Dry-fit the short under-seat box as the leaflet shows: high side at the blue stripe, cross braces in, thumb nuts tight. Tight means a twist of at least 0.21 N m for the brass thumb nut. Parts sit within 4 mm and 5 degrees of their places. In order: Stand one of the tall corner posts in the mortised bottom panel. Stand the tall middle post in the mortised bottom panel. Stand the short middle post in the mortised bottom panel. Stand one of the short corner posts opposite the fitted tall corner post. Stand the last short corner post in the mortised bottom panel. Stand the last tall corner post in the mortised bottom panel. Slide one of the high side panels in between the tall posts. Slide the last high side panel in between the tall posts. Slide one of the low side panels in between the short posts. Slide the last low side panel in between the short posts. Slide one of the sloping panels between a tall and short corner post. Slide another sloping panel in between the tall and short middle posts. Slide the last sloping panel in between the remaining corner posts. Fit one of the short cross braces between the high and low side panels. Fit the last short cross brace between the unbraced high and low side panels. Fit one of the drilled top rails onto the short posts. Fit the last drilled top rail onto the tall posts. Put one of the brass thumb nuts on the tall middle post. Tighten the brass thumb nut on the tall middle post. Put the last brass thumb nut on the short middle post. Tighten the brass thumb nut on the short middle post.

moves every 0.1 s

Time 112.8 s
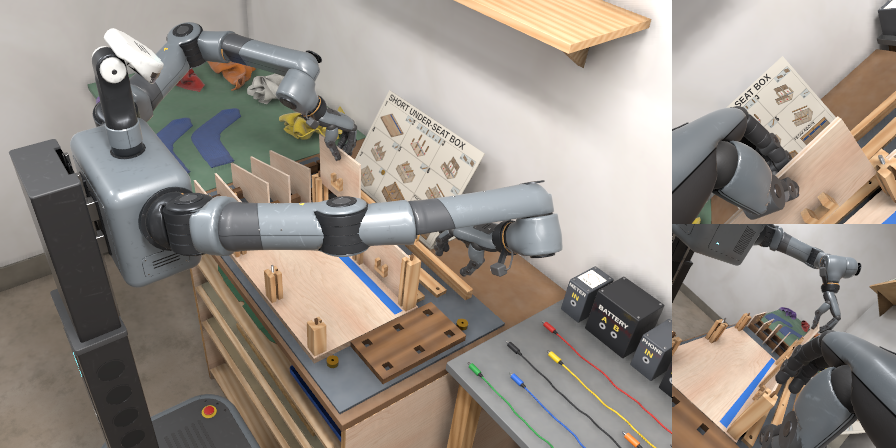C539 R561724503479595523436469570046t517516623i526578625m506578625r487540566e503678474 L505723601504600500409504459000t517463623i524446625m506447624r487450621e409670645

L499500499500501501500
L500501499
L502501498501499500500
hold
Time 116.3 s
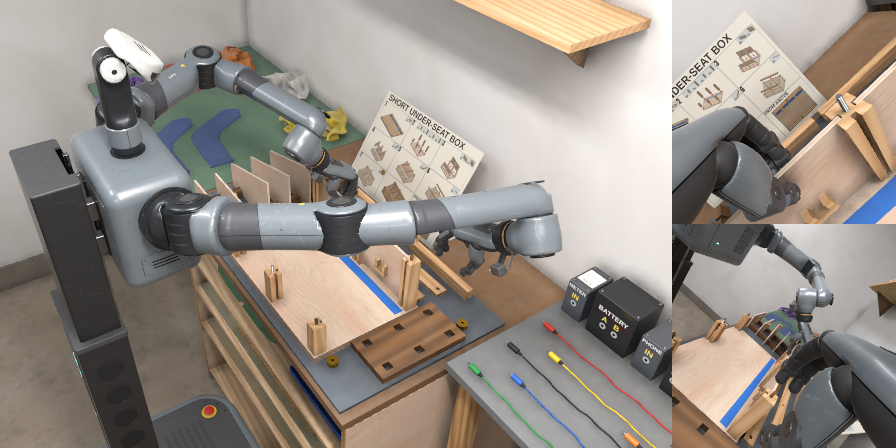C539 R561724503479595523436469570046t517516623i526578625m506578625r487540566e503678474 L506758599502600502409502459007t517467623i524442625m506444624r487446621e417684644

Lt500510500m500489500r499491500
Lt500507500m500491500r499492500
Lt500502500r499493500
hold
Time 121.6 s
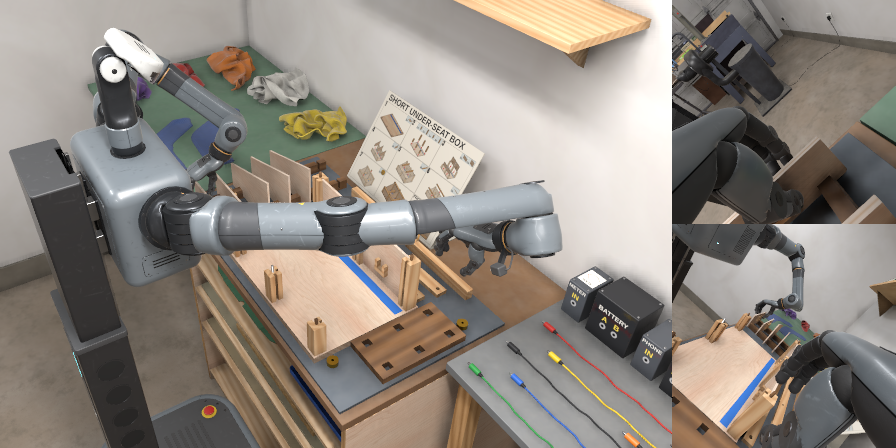C539 R561724503479595523436469570046t517516623i526578625m506578625r487540566e503678474 L407778634499600500591501541024t517474623i525433625m506433624r486433621e364679654

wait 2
L500500500
hold
Lt500495500i499506499m500504500r500505500
L500500500
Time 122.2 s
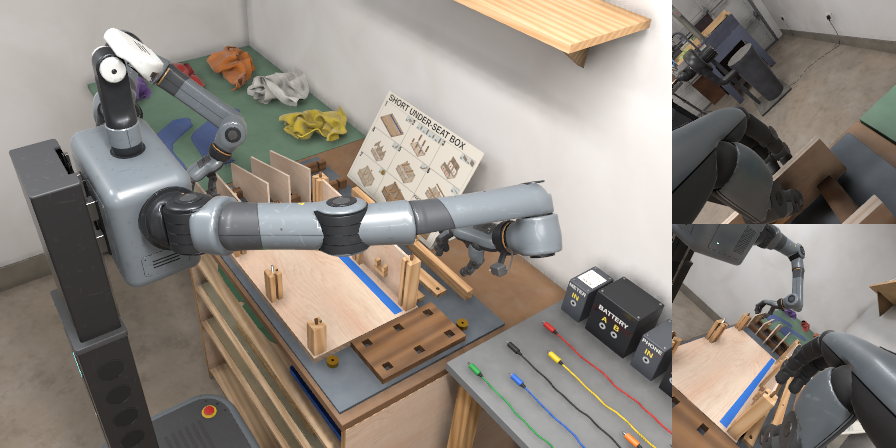C539 R561724503479595523436469570046t517516623i526578625m506578625r487540566e503678474 L406778634499600500591501541020t517472623i525436625m506435624r486435621e364679654

Li499506500m500504500
Lt500496500i500504500m500505500r500505500
Lt500497500i500504500r500505500
Lt500496500i500505500m500505500r500505500
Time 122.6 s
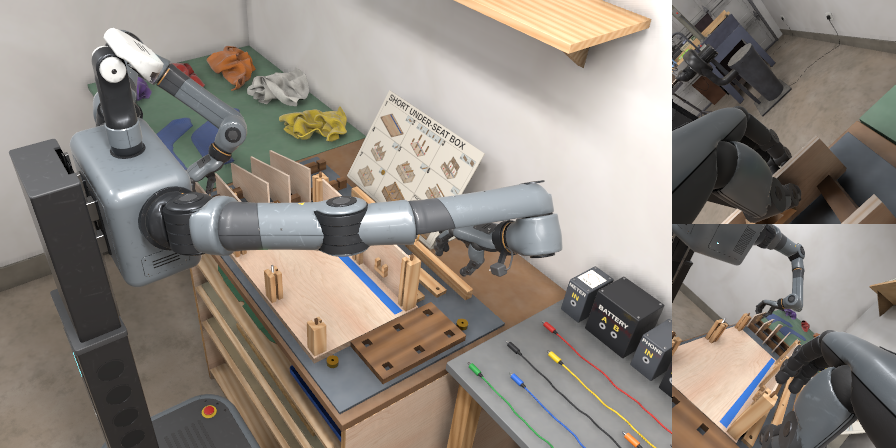C539 R561724503479595523436469570046t517516623i526578625m506578625r487540566e503678474 L406778634499600500591501541010t517467623i525441625m506440624r486441621e364679654

Lt500496500i500505500m500505500r500505500
Lt500496500i500505500m500505500r500505500
Lt500501500i500501500m500505500r500505500
Lm500505500r500504500
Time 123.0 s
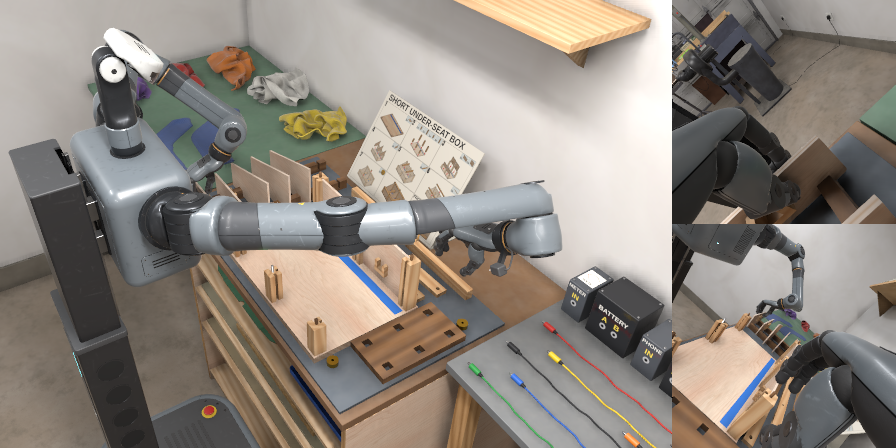C539 R561724503479595523436469570046t517516623i526578625m506578625r487540566e503678474 L406778634499600500591501541004t517466624i524444625m506446625r487446621e364679654

Lt501488496i499508497m500502499r500505500
Lt503474490i499514494m500504497
Lt504466484i498519491m500506495
Lt504469485m500507495r500506497
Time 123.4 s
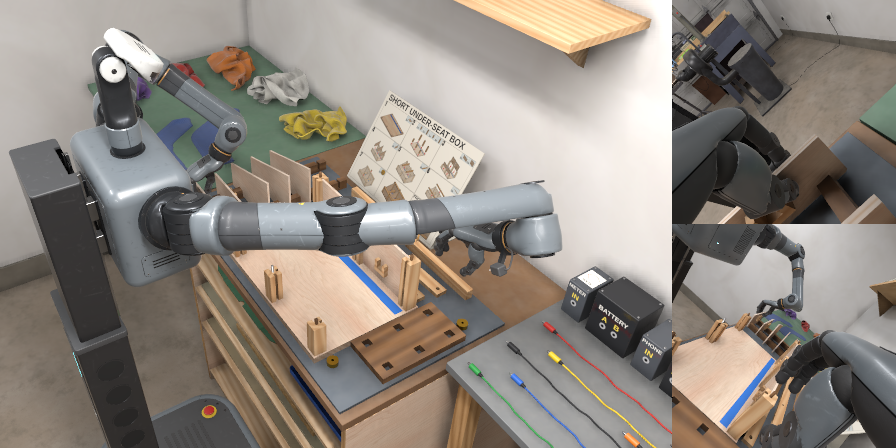C539 R561724503479595523436469570046t517516623i526578625m506578625r487540566e503678474 L407778634499600500591501541000t517462623i524445625m506447624r487449622e364679654

Li498520491m500508496
Lt504470486
L500497500
L500494500
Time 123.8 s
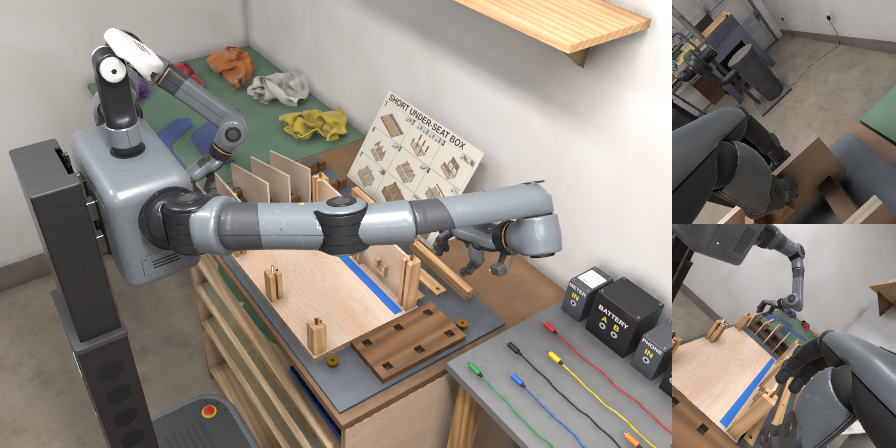C539 R561724503479595523436469570046t517516623i526578625m506578625r487540566e503678474 L406777634499600500591501541000t517462623i524445625m506447624r487450621e364679654

L500488500
L500480500
L500470500
L500461499
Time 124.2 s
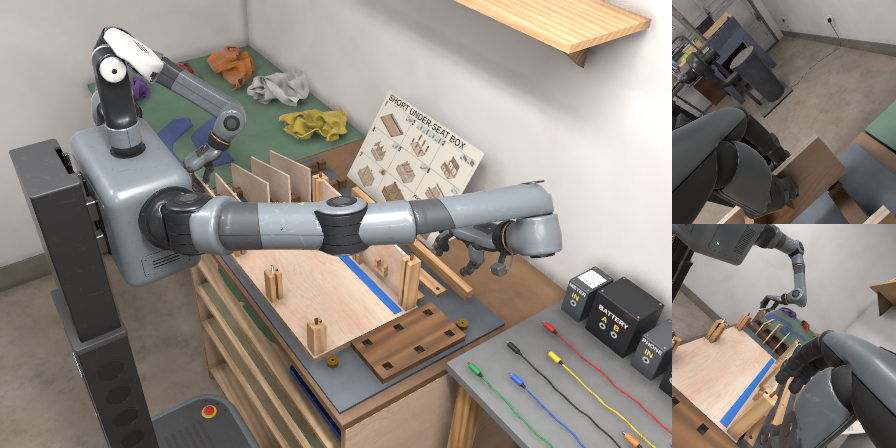C539 R561724503479595523436469570046t517516623i526578625m506578625r487540566e503678474 L407767634500600500591500541000t517462623i524445625m506447624r487450621e360676653

L501455497
L504450493
L511452484501500501500
L518460472
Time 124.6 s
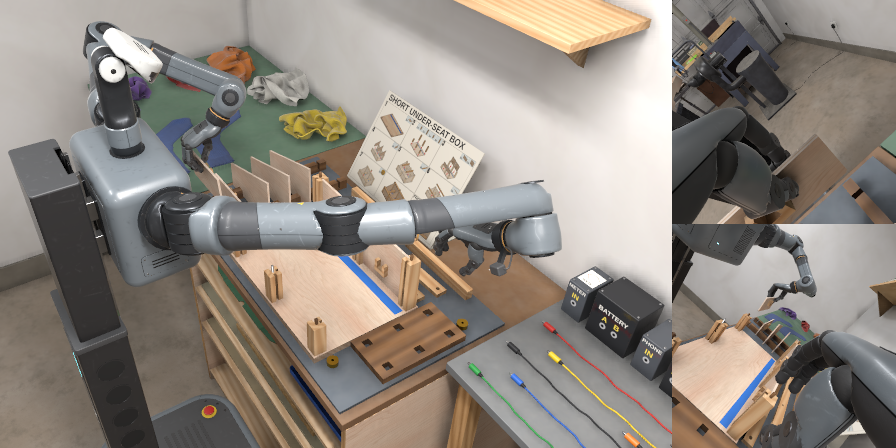C539 R560724503479595523436469570046t517516623i526578625m506578625r487540566e503678474 L410747629500600501591500541000t517462623i524445625m506447624r487450621e355672650

L525474462501500501500e530492506
L529487455e544492507
L531496453501500501500
L530499452
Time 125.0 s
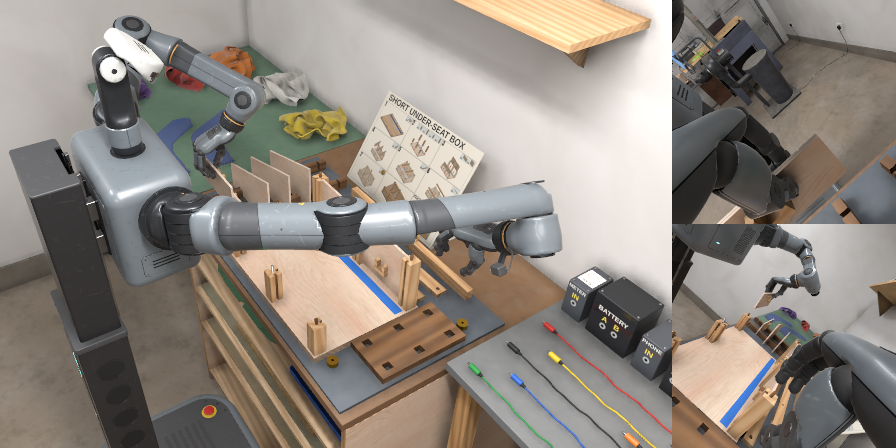C539 R561724503479595523436469571046t517516623i526578625m506578625r487540566e503678474 L422741610498600503592501540000t517462623i524445625m506447624r487450621e372669653

L530500451500500500500
L530500452500500500500
L530500452500500500500
L531500451501500500500e557501483
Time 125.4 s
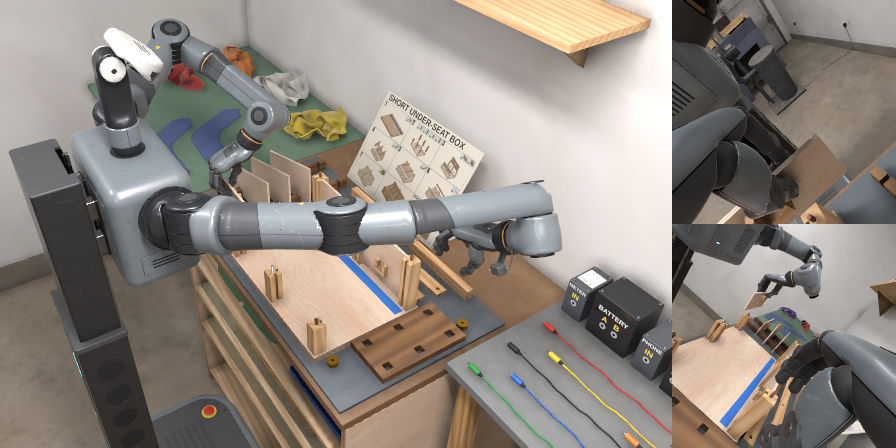C539 R561724503479595523436469571046t517516623i526578625m506578625r487540566e503678474 L434741589497600504592501540000t517462623i524445625m506447624r487450621e397670650

L531500451e556499476
L531500451500500500500
L531500451500500500500
L530500452
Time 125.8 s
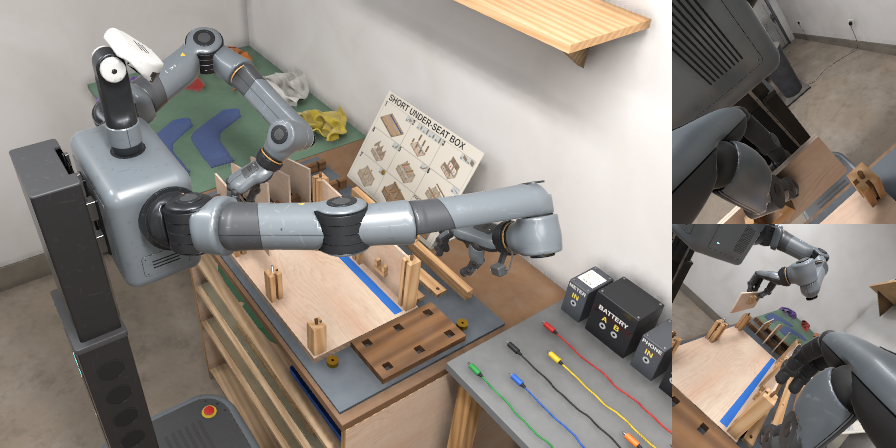C539 R561724503479595523436469571046t517516623i526578625m506578625r487540566e503678474 L447741569495600506592502540000t517462623i524445625m506447624r487450621e420671638

L530500452500499500500
L531500451501499500500
L531500451i498521490m500507496
L531500451500500499500
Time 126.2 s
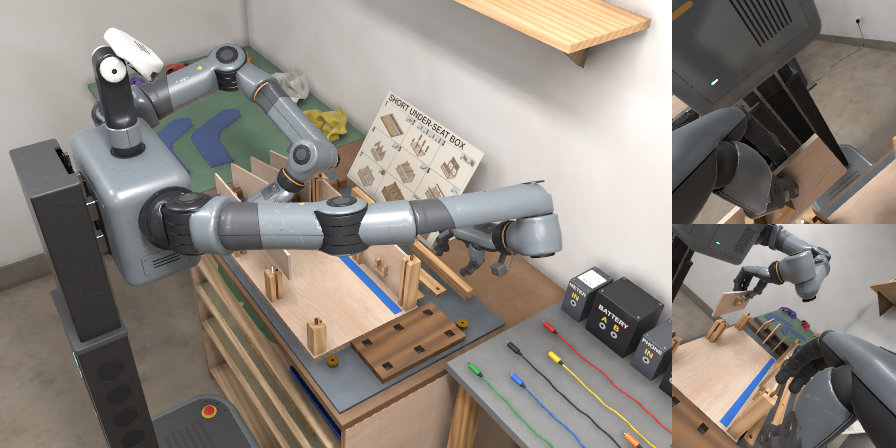C539 R561724503479595523436469571046t517516623i526578625m506578625r487540566e503678474 L460740548494600508591502540000t517462623i524445625m506447624r487450621e437674621

L529502453501500499500
L526504458
L521509467500500499500
L513516480
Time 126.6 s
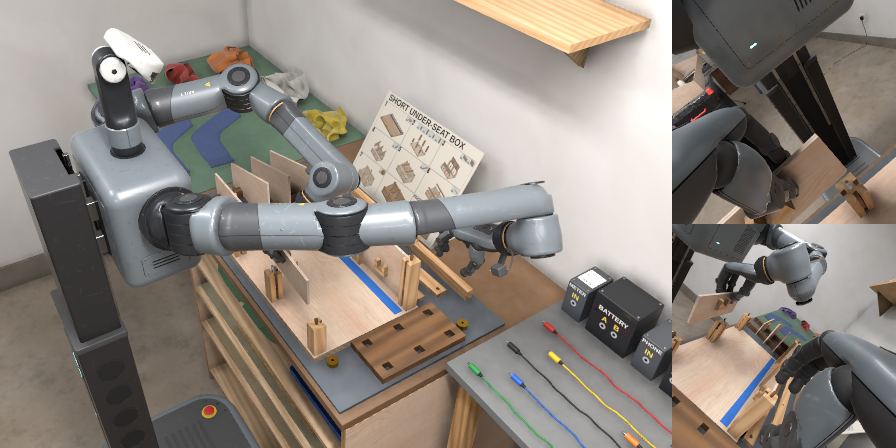C539 R561724502479595523436469570046t517516623i526578625m506578625r487540566e503678474 L470743532494599509592502540000t517462623i524445625m506447624r487450621e446678602

L506518490
L503514497
L501508500
hold
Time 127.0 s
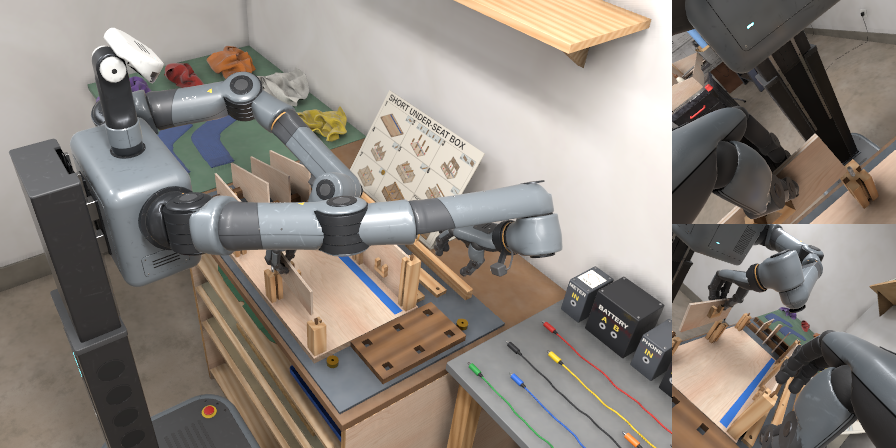C539 R561724503479595523436469570046t517516623i526578625m506578625r487540566e503678474 L471748530494599509592502540000t517462623i524445625m506447624r487450621e447681598

hold
hold
L501501500499500502500
L502502501499500503500
L502503501499500504500
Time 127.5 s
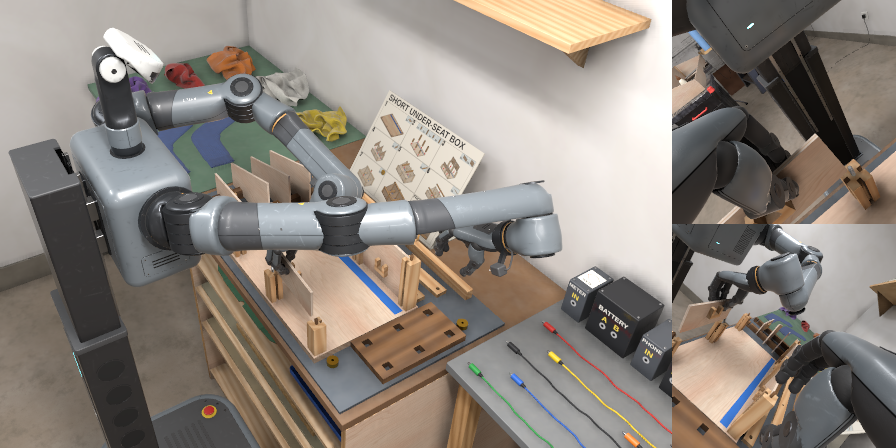C539 R561724503479595523436469570046t517516623i526578625m506578625r487540566e503678474 L472749530492599508591504540000t517462623i524445625m506447624r487450621e448683598

L501503500499500504500
L501504500
L500505501
L499506501
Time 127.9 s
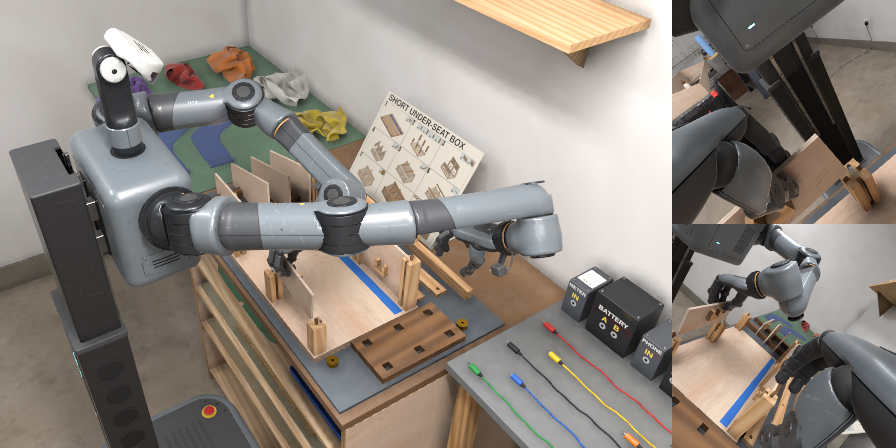C539 R561724503479595523436469570046t517516623i526578625m506578625r487540566e503678474 L472751530489599507591508540000t517462623i524445625m506447624r487450621e448685597

L500506500t505471486m500506497r500506497
L501504499
L501502498
L501501498
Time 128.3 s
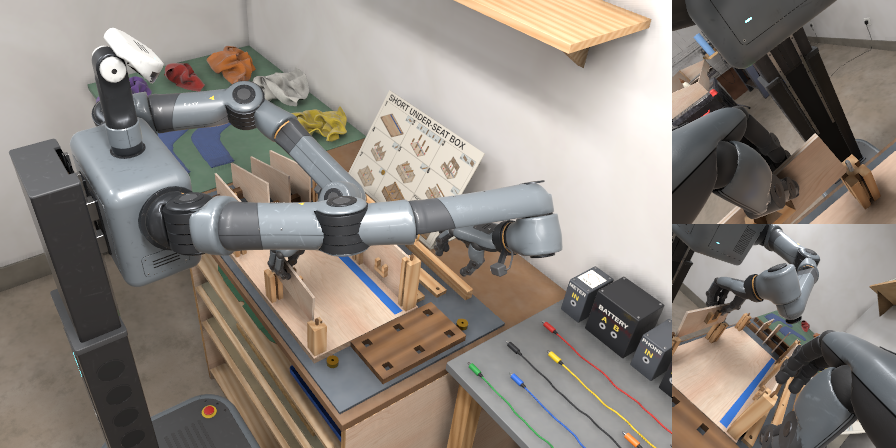C539 R561724503479595523436469570046t517516623i526578625m506578625r487540566e503678474 L473753530489599507591508540000t517462623i524445625m506447624r487450621e448686596

hold
L500500501500499500500
L500500501500498500500
hold
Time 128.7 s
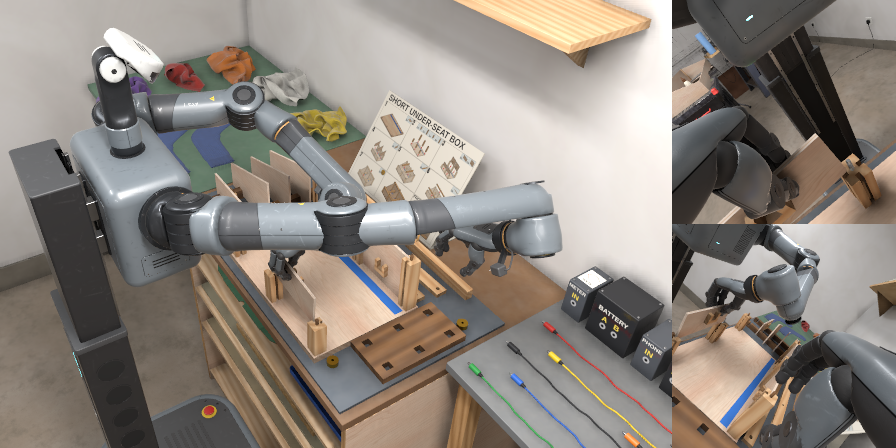C539 R561724503479595523436469570046t517516623i526578625m506578625r487540566e503678474 L473753530488599507591508541000t517462623i524445625m506447624r487450621e448686596

L501500500500499500500
L501500499500500500500
L500500498
L500501498
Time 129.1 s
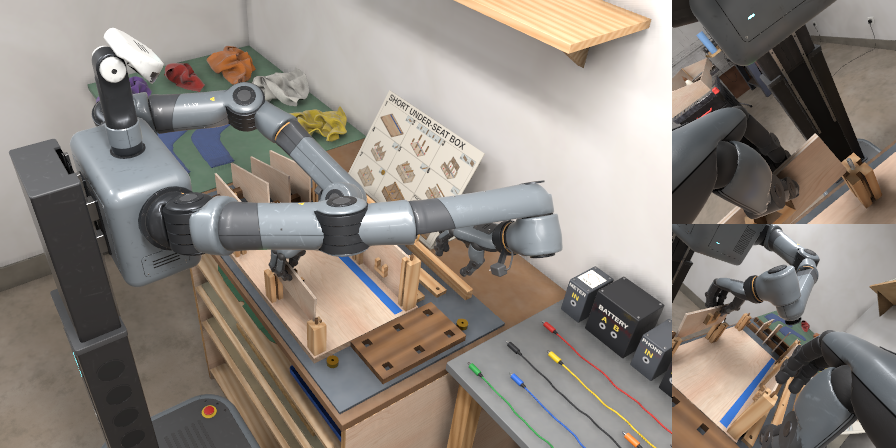C539 R561724503479595523436469570046t517516623i526578625m506578625r487540566e503678474 L473753530488599507591508542000t517462623i524445625m506447624r487450621e448687596

L500501497499500499500
L500502497
L501501498499499499500
hold
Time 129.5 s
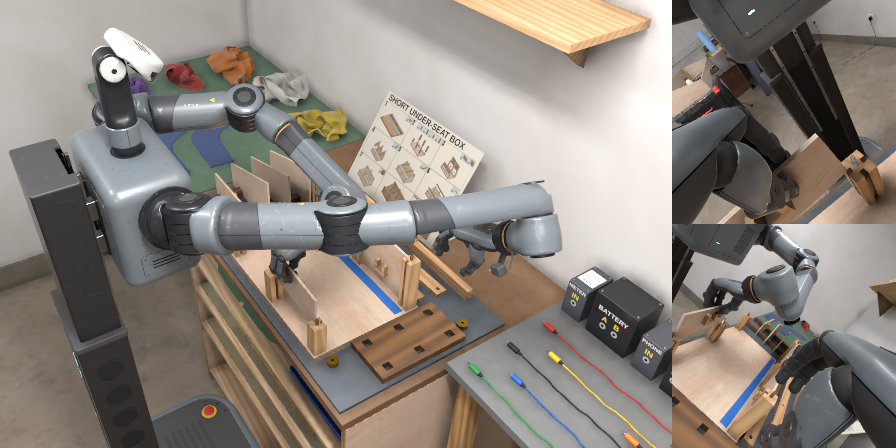C539 R561724503479595523436469570046t517516623i526578625m506578625r487540566e503678474 L473754528489599506590507542000t517462623i524445625m506447624r487450621e448687595

L500500499
hold
hold
L499500501499500499500
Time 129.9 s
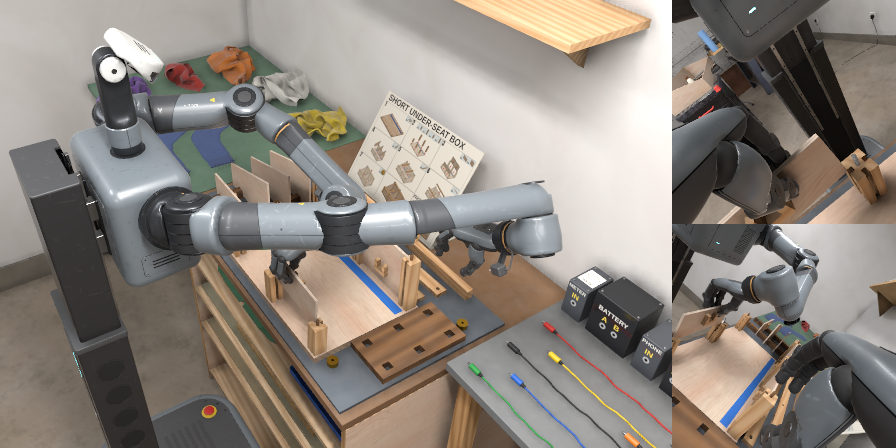C539 R561724503479595523436469570046t517516623i526578625m506578625r487540566e503678474 L473754528489599506590507542000t517462623i524445625m506447624r487450621e449687595

L498500501
L498502501499500499500
L499503501498500499500t503471486i498522489e499498504
L499503501497500498500
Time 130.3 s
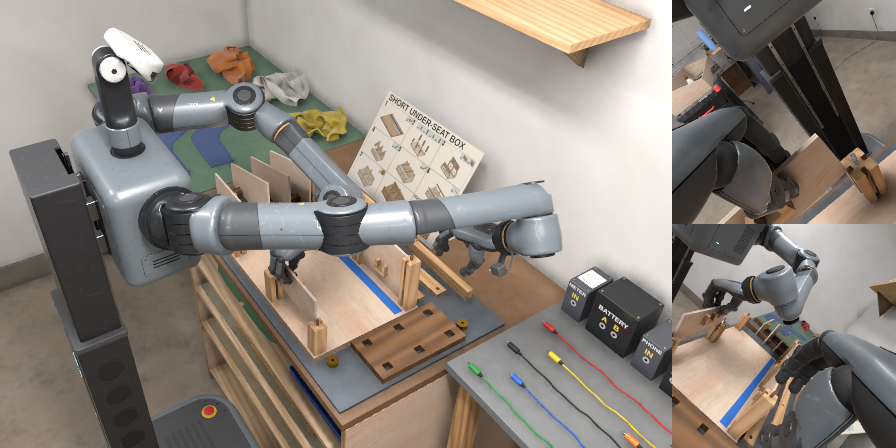C539 R561724503479595523436469570046t517516623i526578625m506578625r487540566e503678474 L473755528491600504590507542000t517462623i524445625m506447624r487450621e448687597

L499503502
L498502502
L499501502499500500500
L500501501499501500500
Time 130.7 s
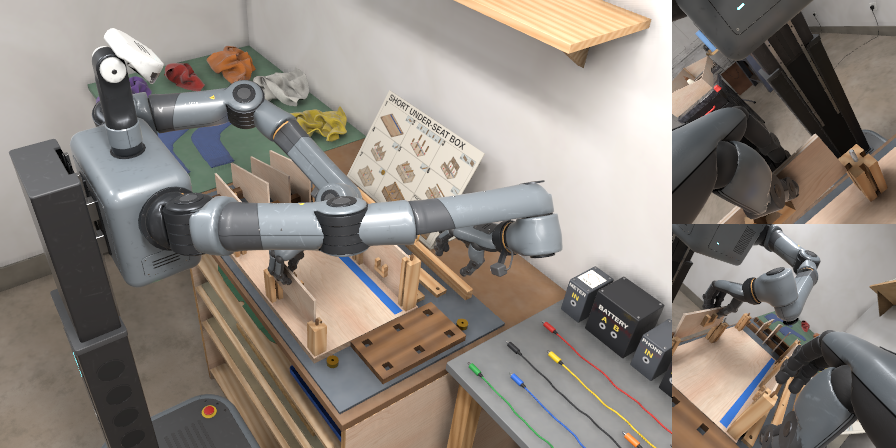C539 R561724503479595523436469570046t517516623i526578625m506578625r487540566e503678474 L473756529492600502591506542000t517462623i524445625m506447624r487450621e448687599

L500500501
L500500501500501500500
L501500501500502499500
L501500501
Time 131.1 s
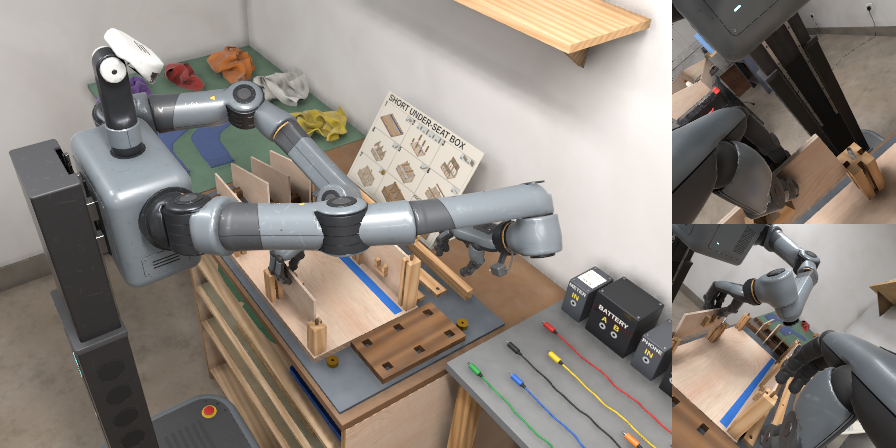C539 R561724503479595523436469570046t517516623i526578625m506578625r487540566e503678474 L473756530493600501591506540000t517462623i524445625m506447624r487450621e448687598

L500500501
L499501501
L498501501499499500500
L498500501t504471487m500505498
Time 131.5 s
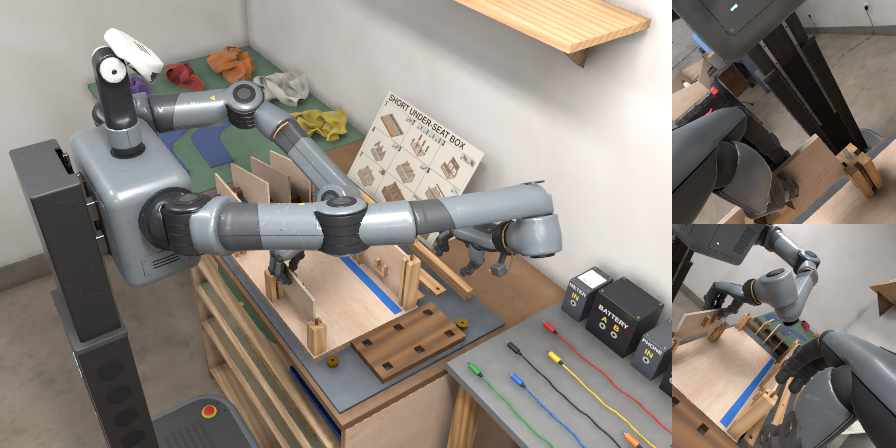C539 R561724503479595523436469570046t517516623i526578625m506578625r487540566e503678474 L473757530493600501591506540000t517462623i524445625m506447624r487450621e448687599

hold
L499500500
hold
hold
L499503500
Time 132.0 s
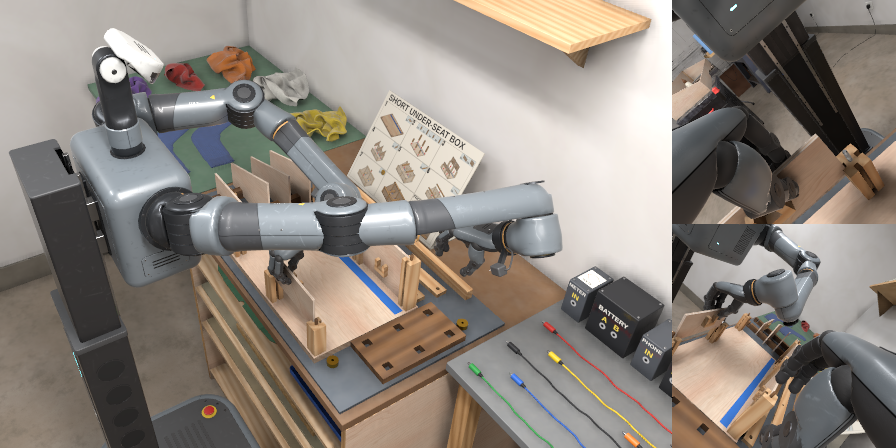C539 R561724503479595523436469570046t517516623i526578625m506578625r487540566e503678474 L473757530493600501591506540000t517463623i524445625m506447624r487450621e448687600

L499507500
L499514501499500499500
L499519501
L499523502
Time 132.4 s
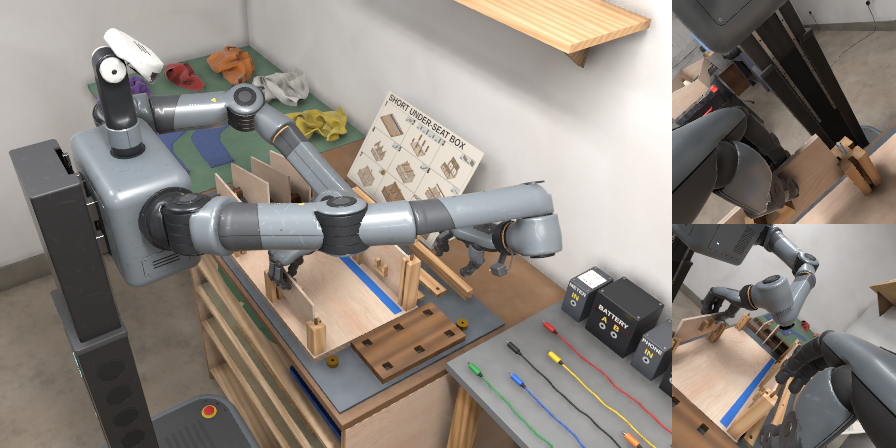C539 R561724503479595523436469570046t517516623i526578625m506578625r487540566e503678474 L472762530494600500591506540000t517463623i524445625m506447624r487450621e448690600

L499524501499500499500
L500521501
L500516501499499500500
L499512500
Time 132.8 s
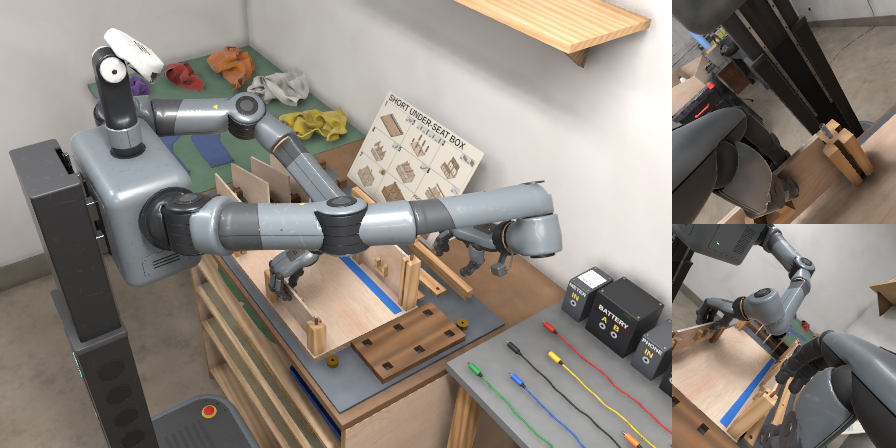C539 R561724503479595523436469570046t517516623i526578625m506578625r487540566e503678474 L472771531494600499591506541000t517463623i524445625m506447624r487450621e448695599

L499509500
L500507500
L500506500
hold
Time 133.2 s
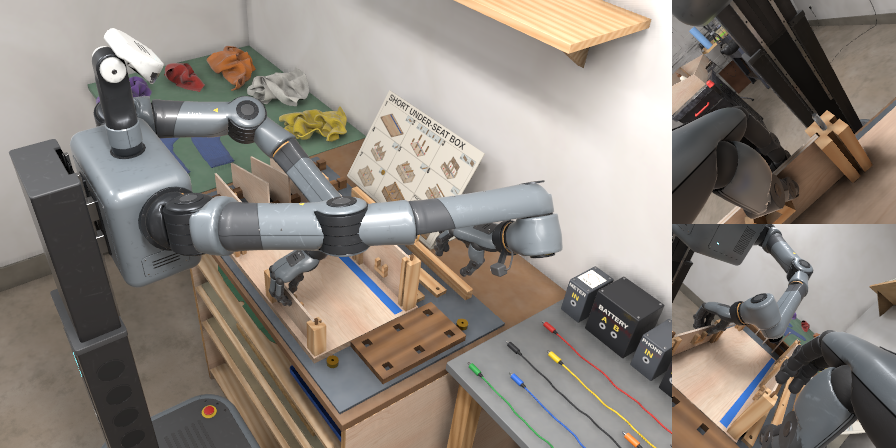C539 R561724503479595523436469570046t517516623i526578625m506578625r487540566e503678474 L472775531494600498591506541000t517463623i524445625m506447624r487450621e448697599

hold
Lt503478491i499517492m500504498r500505498
Lt501492498i500506498m500501500r500502499
Lt500501500i500499500m500499500r500499500
Lt500501500m500498500
Lt500501500i500498500m500498500r500498500
